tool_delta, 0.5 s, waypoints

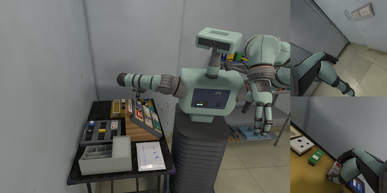R -62 739 1345, -17 98 -2, -14 0 99, 40, tips 13 13 104, 18 66 105, 3 66 106. L 301 281 389, 0 100 0, 12 0 99, 81, tips 13 10 103, 18 -89 104, 3 -90 105. Base. Camera 783, 0 47 88, 100 -1 0

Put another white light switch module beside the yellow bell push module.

R530484445501500491485t501522495i499485497m500491498 L500500500 B500500500
